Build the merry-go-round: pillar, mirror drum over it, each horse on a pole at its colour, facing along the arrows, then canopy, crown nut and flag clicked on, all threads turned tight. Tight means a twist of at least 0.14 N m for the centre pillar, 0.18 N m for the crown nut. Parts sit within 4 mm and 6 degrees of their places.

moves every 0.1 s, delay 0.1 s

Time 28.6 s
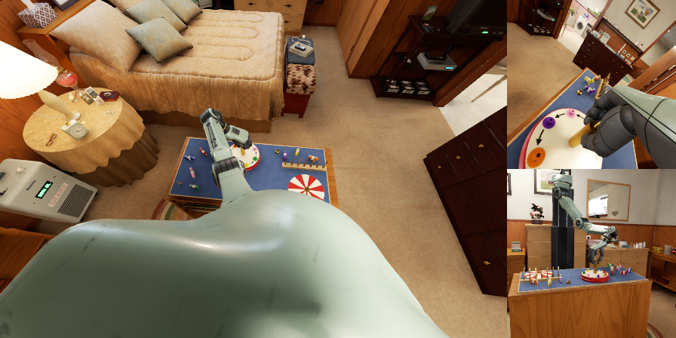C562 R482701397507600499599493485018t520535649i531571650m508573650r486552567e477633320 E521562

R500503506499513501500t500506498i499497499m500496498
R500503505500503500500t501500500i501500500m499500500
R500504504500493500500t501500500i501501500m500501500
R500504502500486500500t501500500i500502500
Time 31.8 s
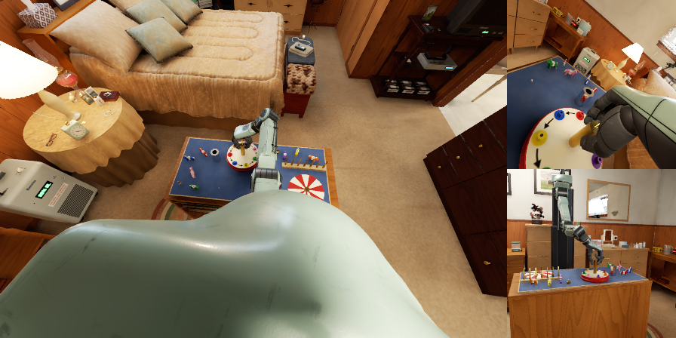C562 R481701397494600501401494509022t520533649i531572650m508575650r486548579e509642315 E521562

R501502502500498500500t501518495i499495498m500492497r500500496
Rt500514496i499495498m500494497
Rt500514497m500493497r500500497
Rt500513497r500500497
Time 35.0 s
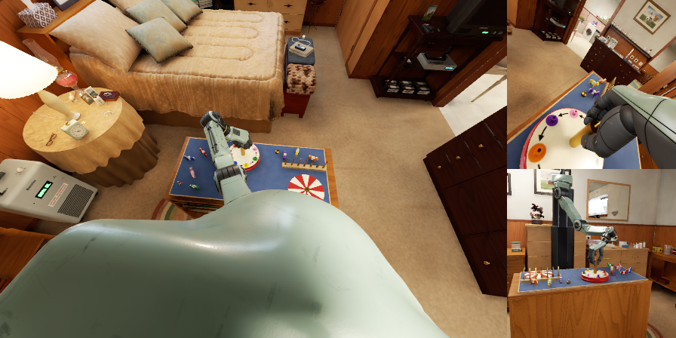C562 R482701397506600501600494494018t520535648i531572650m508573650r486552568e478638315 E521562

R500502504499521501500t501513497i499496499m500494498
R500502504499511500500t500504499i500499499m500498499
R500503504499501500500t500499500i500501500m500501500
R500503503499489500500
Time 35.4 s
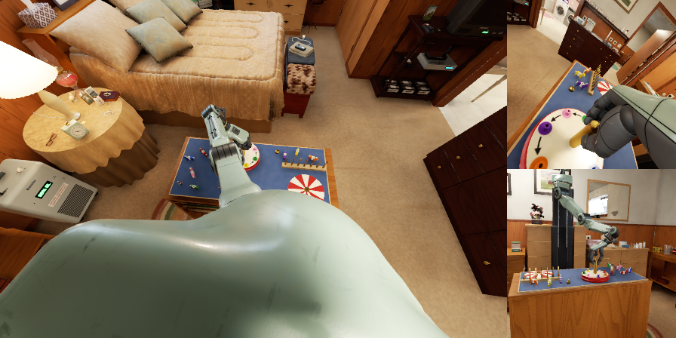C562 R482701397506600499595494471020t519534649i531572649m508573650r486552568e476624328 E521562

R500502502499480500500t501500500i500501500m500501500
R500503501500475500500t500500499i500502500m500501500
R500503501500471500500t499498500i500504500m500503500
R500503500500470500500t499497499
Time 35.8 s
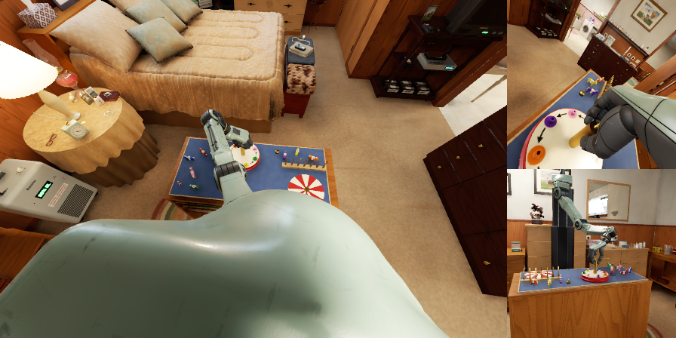C562 R482701397506600500600494501023t520532649i531574650m508575650r486552568e478636317 E521562

R500503501500468500500t499497500m500503500
R500503502500463500500t500499500i500503500m500503500r500499503
R500503502500460500500t500502500r500498506
R500503501501461500500t500503500r500499506
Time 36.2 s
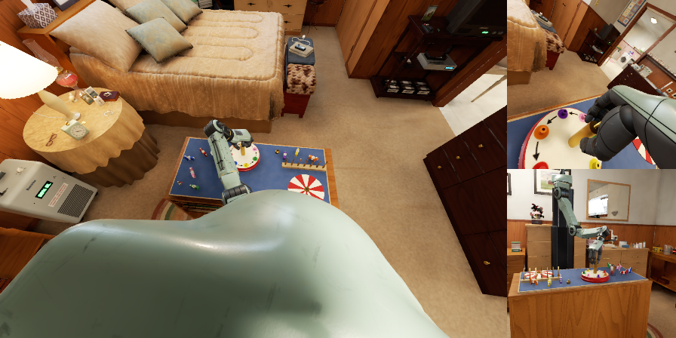C562 R482701397505600502585494552030t519529648i531578650m508579650r486551569e484650301 E521562

R500502501501464501500i500501500r500499506
R500502502501466501500r500499505
R500503503501467501500r500498505
R500503502500469501500
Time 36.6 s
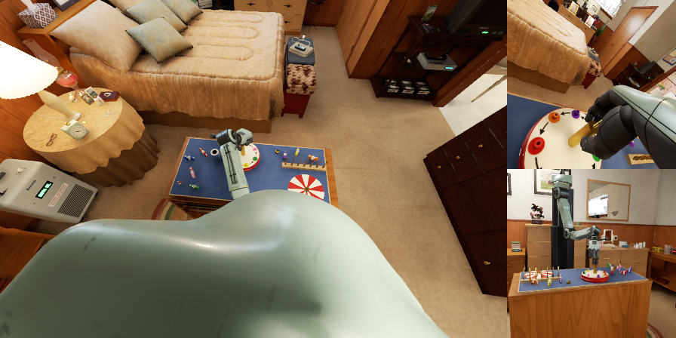C562 R482701397503600505546494589028t519532648i531579650m508580650r486549577e492658287 E521562

R500503502500470501500
R500503502500471501500
R500503502500471501500
R500502502500471501500
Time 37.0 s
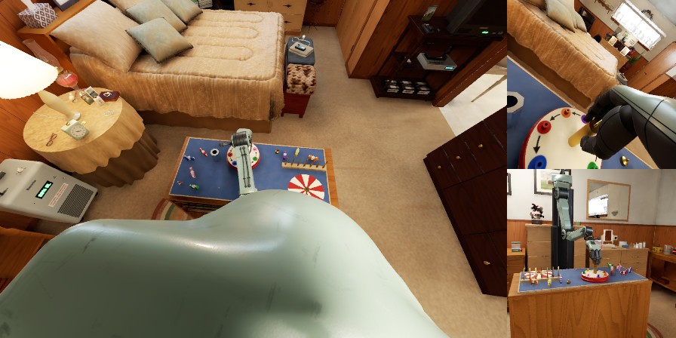C562 R482701397501600506502494600028t519532648i531579650m508580650r486548580e497660283 E521562

R500502502500471501500
R500502502500471501500
R500503502500471501500
R501503502499469501500
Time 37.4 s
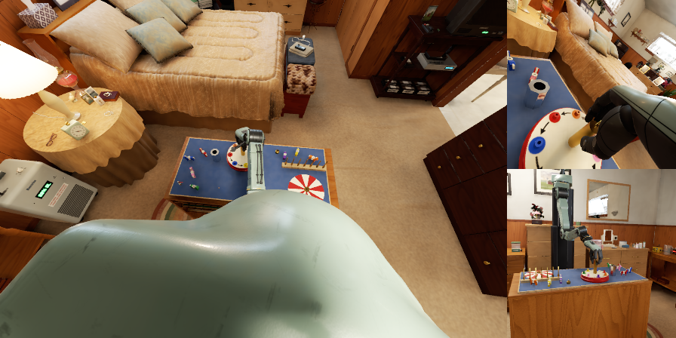C562 R482701397498600506459494591028t519532648i531579650m508580650r486548580e501659285 E521562

R501502502499468500500
R501502503499467500500t500503500i500498500m500495499
R500503502499465501500t500504500i500496500m500494499
R500502502499463501500t500504500
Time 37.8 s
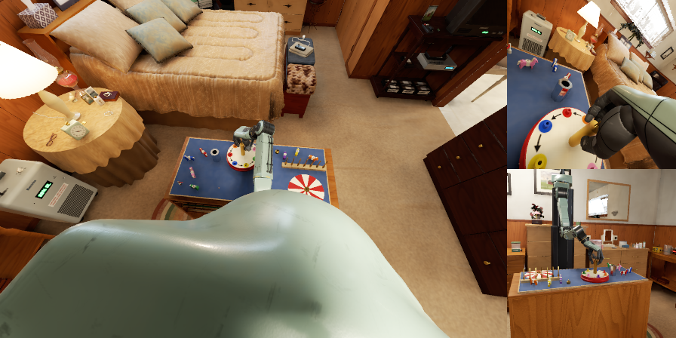C562 R482701397496600504420494560025t520533648i531578650m508577650r486548580e506654296 E521562

R501502503499463500500t500499500i500496500m500495500
R501502504499464500500i500496500m500501500
R500502503499475501500i500496500
R500502502499489500500t500502500i499500500m500499500
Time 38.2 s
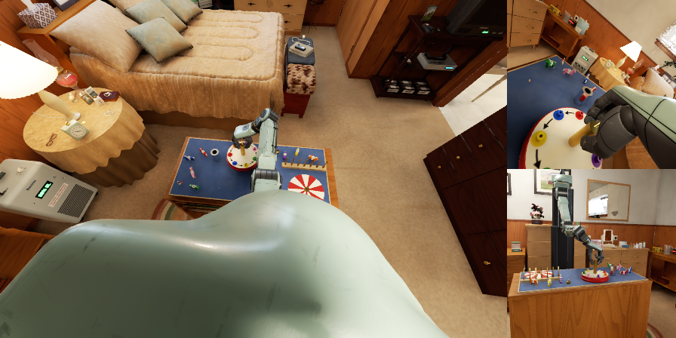C562 R481701397494600501401494511022t520533649i531574650m508575650r486548580e509642314 E521562

R501502502t500510498i499498499m500494499r500500498
R501502503500500500500t501513497i499497499m500493498r500500496
Rt501509498i500498499m500495498
Rt501509498i500497499m500494498r500500496
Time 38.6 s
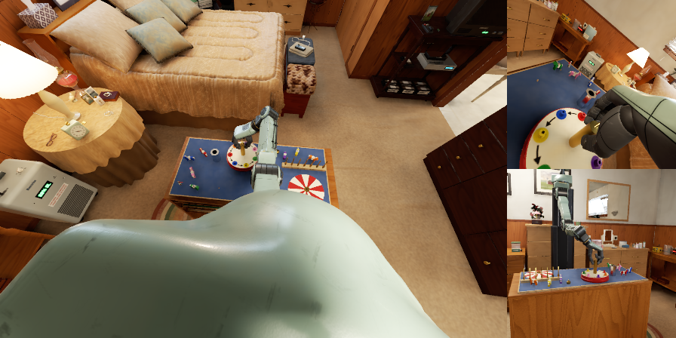C562 R482701397494600501400494506019t519535648i530573650m508574650r486548577e509639318 E521562

Rt501511497i500496498m500494497r500500497
Ri499496499r500500497
Rt501512497i499495499m499493497r500501497
Rt501513497m499492497r500501497
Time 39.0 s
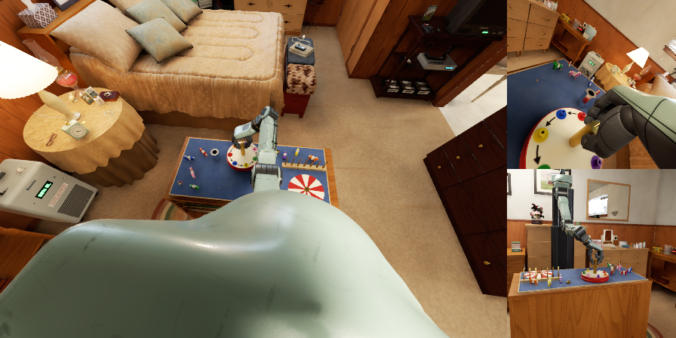C562 R482701397494600501400494506019t520535648i530573649m509574650r486549573e509639318 E521562

Rr500501497
Rr500501497
hold
Rt502514496r500502498
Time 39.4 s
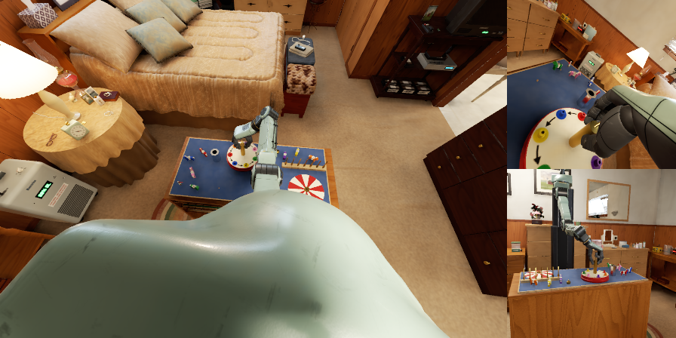C562 R482701397494600501400494506019t520535648i530572650m508574650r486550568e509639318 E521562

R500503504500504500500i499495498m500492497
R500503503500516500500t502515496
R500502503500528500500t501516496i499494498m500492497
R500502502500535500500t500517495i499493498m499491496
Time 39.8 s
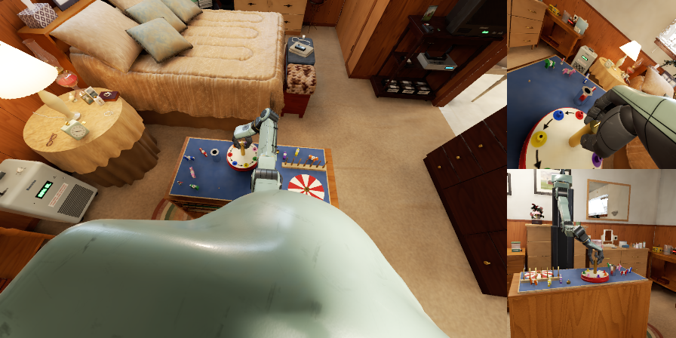C562 R482701397495600502404494529018t521535648i531573649m508573650r486552567e508645310 E521562

R500503502500538500500
R500503502501537500500
R500502503501535500500
R500502503500533500500
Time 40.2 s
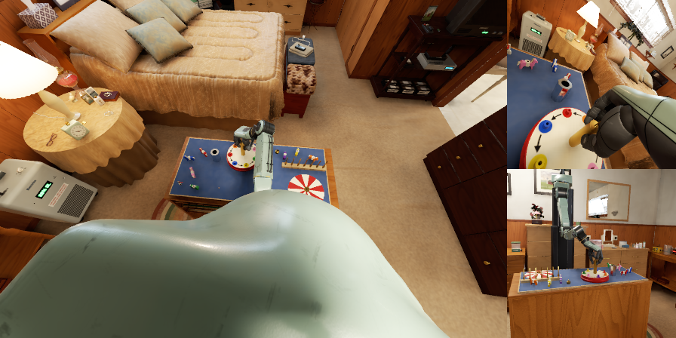C562 R482701397496600504429494571018t520536648i531572649m508573649r486552567e506654297 E521562

R500502503500532500500
R500502503501530500500
R500502503501529500500
R500502503500529500500
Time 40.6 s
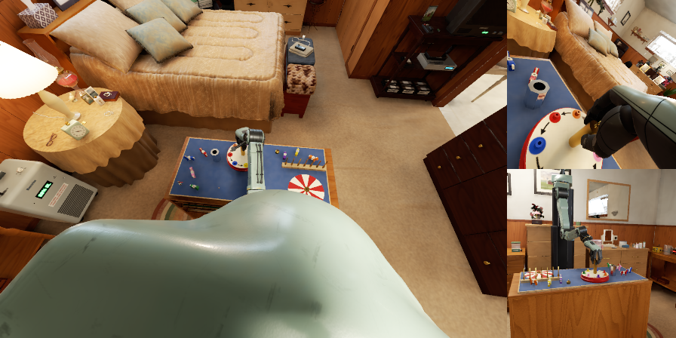C562 R482701397498600506470494595018t520535648i531572649m508573649r486552567e502659286 E521562

R501502503500528500500
R501502503500528499500
R501502503500529499500
R501502503500531499500
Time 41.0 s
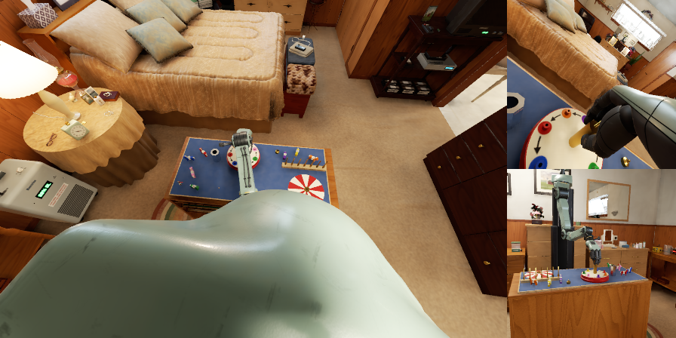C562 R482701397500600506513494599018t520535648i531572649m508572649r486552567e498660282 E521562

R501502503499532500500
R501503503499532500500
R501502503499534499500
R501502503499536499500
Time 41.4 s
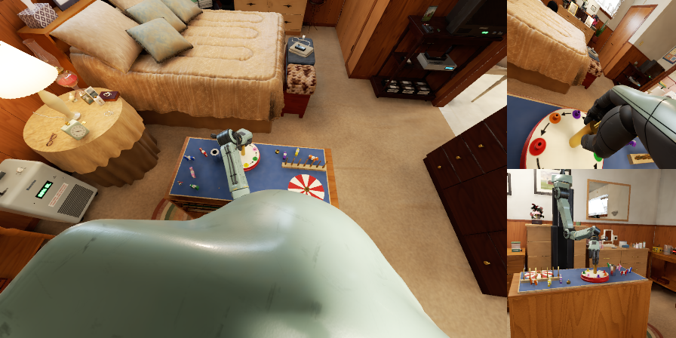C562 R482701398502600506557494582018t519535648i531572649m508572649r486552567e492658287 E521562

R501503503499537499500
R501502502499538499500
R501502502498539499500
R501502502498536500500
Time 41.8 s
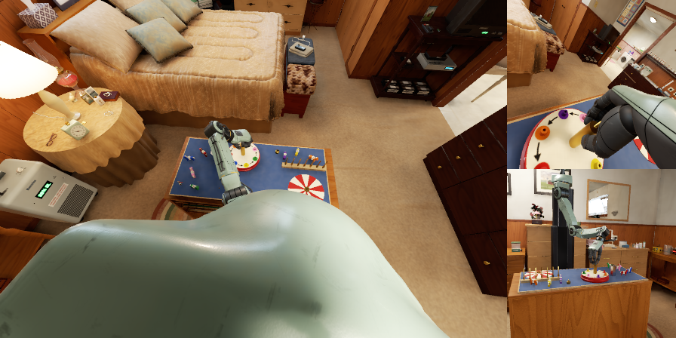C562 R482701398505600504592494538018t519535648i531571649m508572649r486552567e484651300 E521562

R501502502498531500500
R501502503498529500500
R501503503498527500500
R500503505499525500500t503518495m500492497
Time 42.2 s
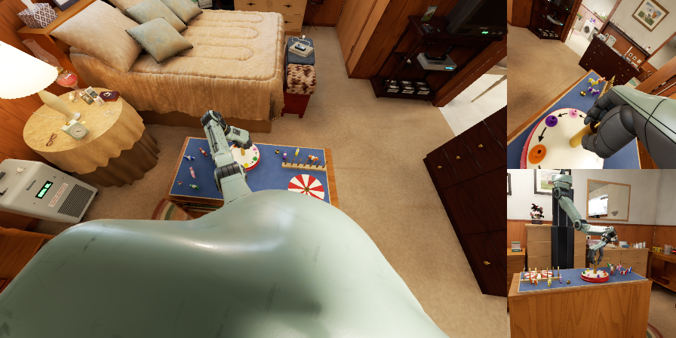C562 R482701398506600501600495492018t519535648i531571649m507572649r486552567e478637317 E521562

R500504505499519500500t502511497i499497499m500495498
R500504505498509500500t501502500i500499500m500499500
R500504504498499500500t501499500i500501500m500500499
R500503503498488500500t501499500m500500499
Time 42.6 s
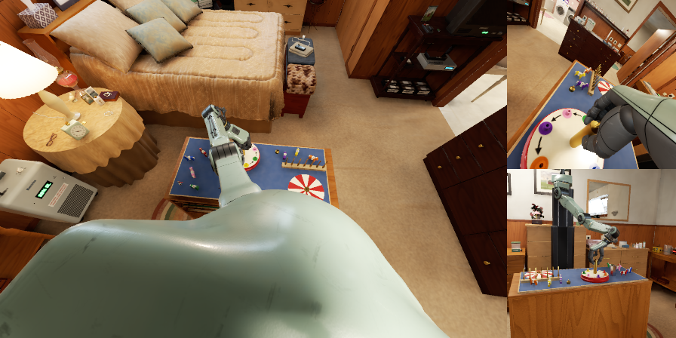C562 R482701398506600500596494471020t518534648i531572649m507574650r486552567e476623328 E521562

R500503502499479500500t501499500i500501500m500501500
R500503501499474500500i500501500
R500503500499472500500t500498500i500503500m500502500
R501503500499470500500t500497500m500503500
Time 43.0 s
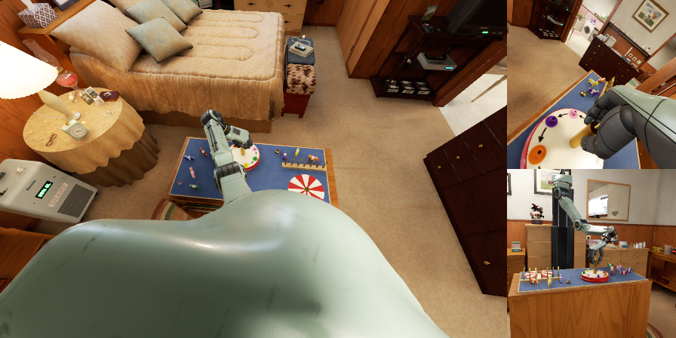C562 R482701398506600501600494503023t519532649i531573649m507575650r486552567e478636317 E521562

R501503501500467500500t500498500m500502500
R500503501500463500500t500500499i500503500m500503500r500499503
R500503501500461500500t500502500i500503500r500499506
R500503501500462500500t501502500i500503500r500499506
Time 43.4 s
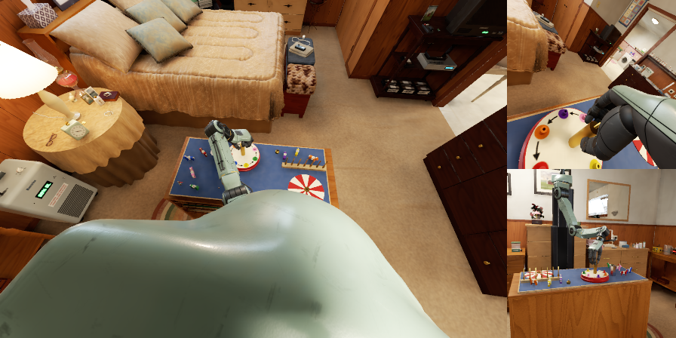C562 R482701397505600503585494553028t519531648i531577649m507578649r486551569e484650300 E521562

R500502502501463500500m501501500r500499506
R500502502501465501500r500498505
R500503502500467501500t500501500
R500503502500469500500r500499502
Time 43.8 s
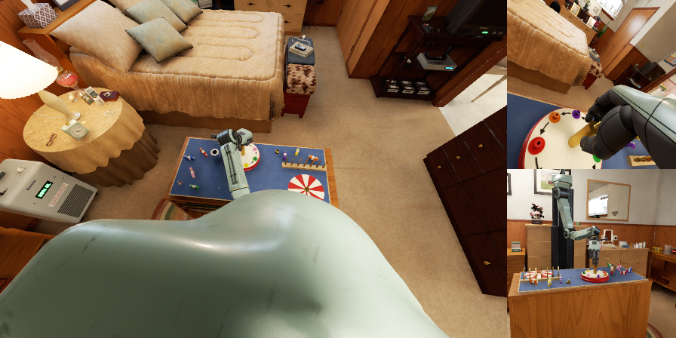C562 R482701398503600505539494592029t520532648i531579649m508580649r486549577e494659285 E521562

R500503502500470501500
R500503502500471501500
R500503502500471501500t500501500
R500502502500471501500
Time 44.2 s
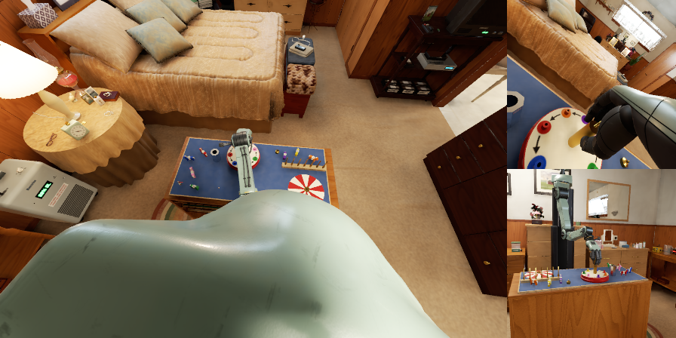C562 R482701398501600506501494600028t520532649i531579649m508580649r486549578e498660283 E521562

R501502502500471501500
R501502502499471501500
R500503502499470501500
R500503502499469501500
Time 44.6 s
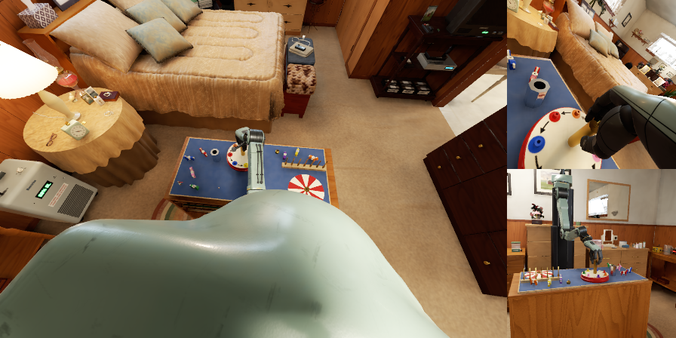C562 R482701397498600506458494590028t520532649i531579649m508580649r486549578e502659286 E521562

R500502502499469501500i500502500r500500502
R500502503499467501500t500504500i500498500m500497500
R501502503499464501500t500505500m500496500
R501502503499462501500t499500500m500496500
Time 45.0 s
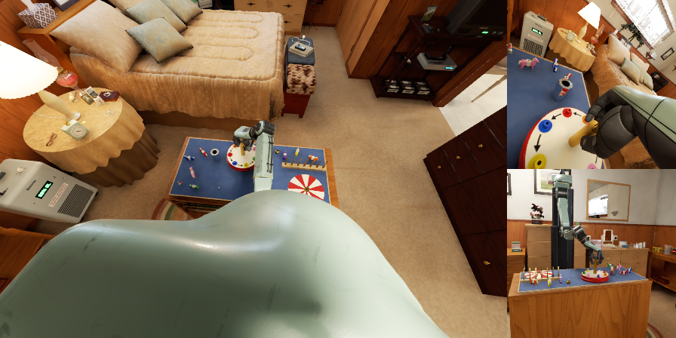C562 R482702397496600504420494559026t520533649i531579649m508578650r486548580e506654297 E521562

R500502503499463500500t499499500i500497501m500496501
R500502503499466500500m500496501
R500501503499476501500i500496500m500495500
R501501503499489500500i500494500m500500499
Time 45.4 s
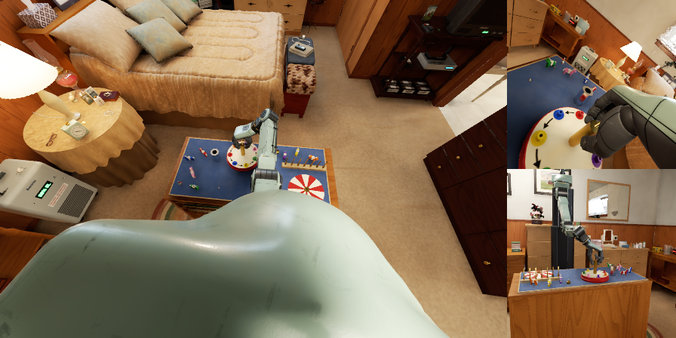C562 R482702397494600502401494511023t519533649i531575650m508574651r486549580e509642314 E521562

R501502502i500494500
Rt500506499i500498499m500496499
Rt501512497i499496498m499492498r500500497
Rt502515496i499495497m499491497r500500496
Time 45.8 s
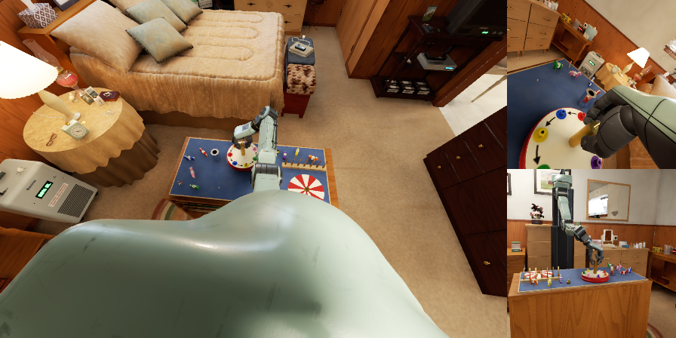C562 R482701397494600501400494506020t519533649i531572650m508573650r486549580e509639319 E521562

hold
R501502503500510500500m500491497r500500497
R500502503500523500500r500500497
R500502502500532500500t500512497i499494498r500500497
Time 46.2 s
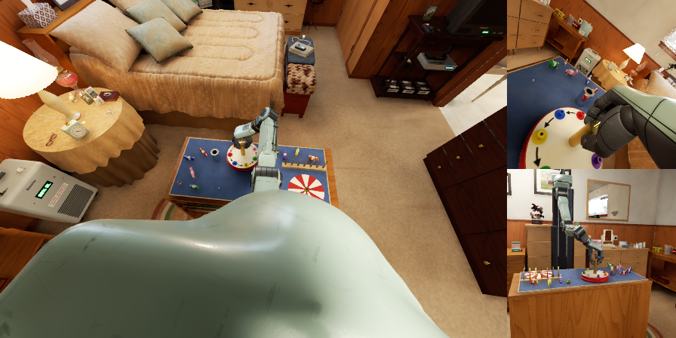C562 R482701397495600501402494517018t520535648i531573649m508572650r486549575e509641316 E521562

R500502502500537501500t500514496r500501497
R500502502500538501500t500516496i498493498m499490496r500501497
R500502502500536500500t500518495i498492498r500501497
R500502502500534500500r500501497
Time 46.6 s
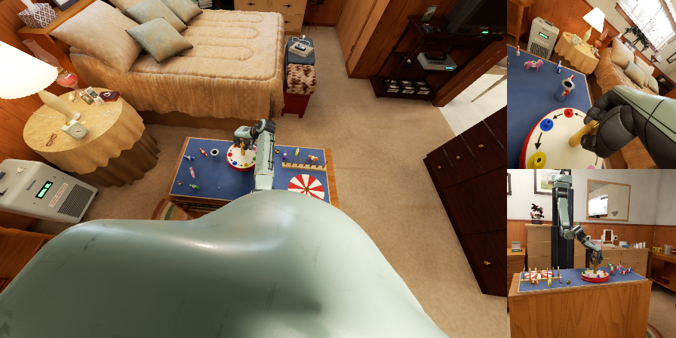C562 R482701397495600504425494566018t520535649i531572650m508572650r486550571e506653299 E521562

R500502502501533500500r500501497
R500503502501531500500r500501498
R501502502500529500500
R501502502500529500500
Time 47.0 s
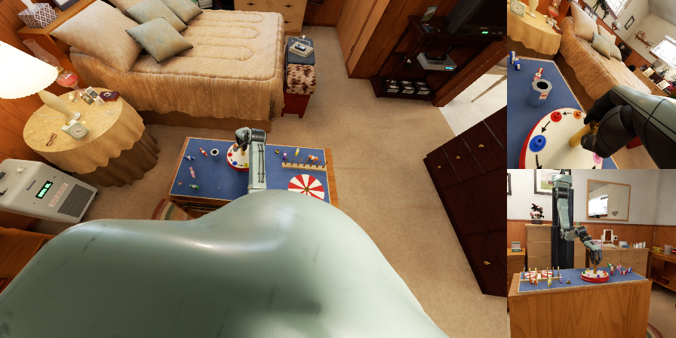C562 R482701398497600506465493593018t520535649i531572650m508572650r486551568e502659287 E521562

R500503503500529499500
R500502502500528499500
R501502502500529500500
R501503503500530500500
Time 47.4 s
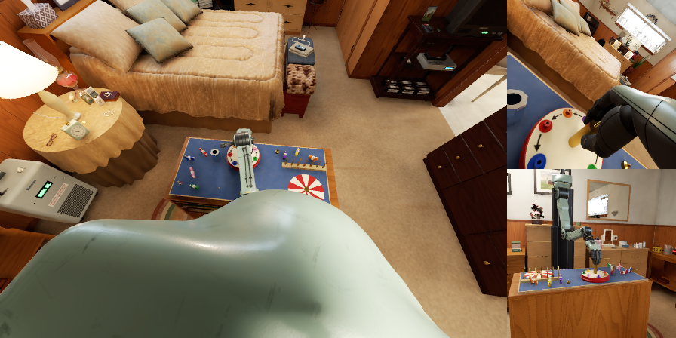C562 R482701398500600507507493600018t520535649i531572650m508572650r486551568e498660283 E521562

R500502502499531500500
R500502502499531500500
R501503503499533500500
R501503502499535499500
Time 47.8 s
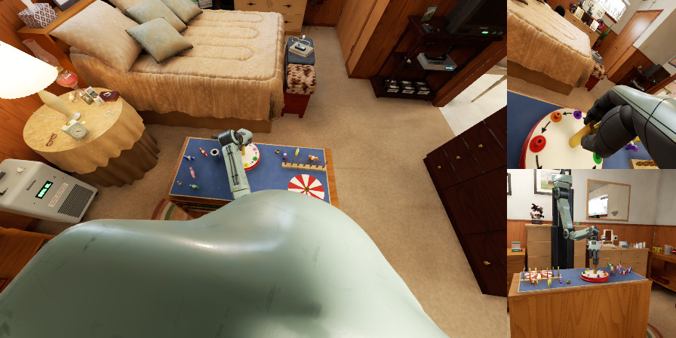C562 R482701398502600506552494585018t519534649i531571650m508571650r486551568e493659286 E521562

R501502502499536499500
R501502502499538500500
R501503502499539500500
R501502502499537499500
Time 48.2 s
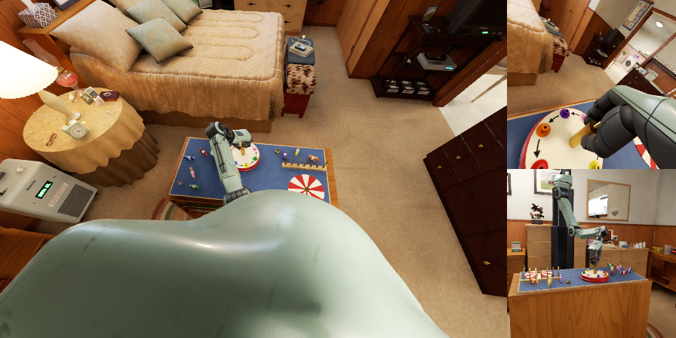C562 R482701397505600504590494544018t519534649i531571650m508571650r486551568e485652298 E521562

R501502502499533500500
R501502503499530500500
R500503503498528500500
R500503504499526501500
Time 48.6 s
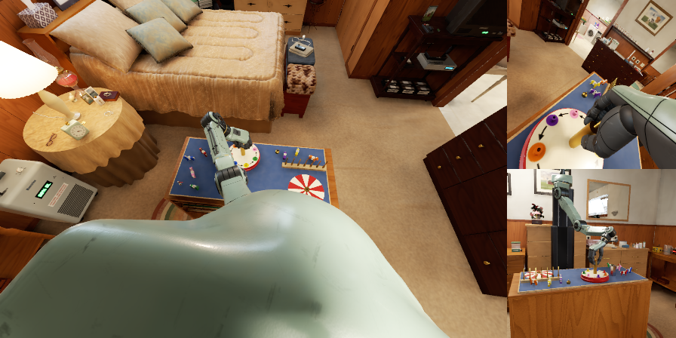C562 R482701397506600501600494497018t519534649i531571650m508571650r486551568e479639314 E521562

R500504506499523501500t501516496i499495498m500491496r500501500
R500504506499514501500t500507498i500498499m500496498
R500504505499504501500t501500500i500501500m500499500r500499500
R500504504499492500500t501499500m499500500r500499500
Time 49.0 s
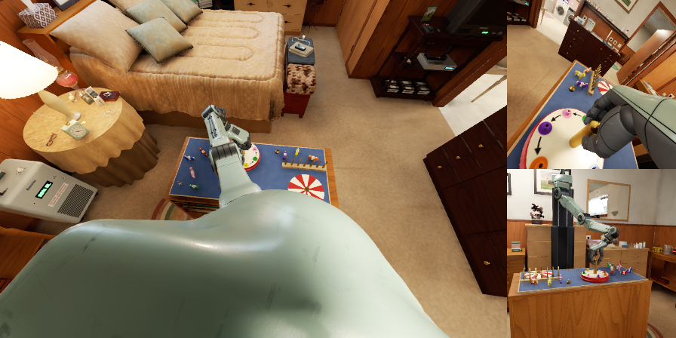C562 R482701398506600500595494470019t518534649i531571649m508572650r486552568e476623328 E521562

R500503503499483500500i500501500m500501500
R500503502499477501500t501500500i500501500
R500504501499473500500t501498499i500503500m500502499
R500504501499471500500t500496499i500505500m500504499
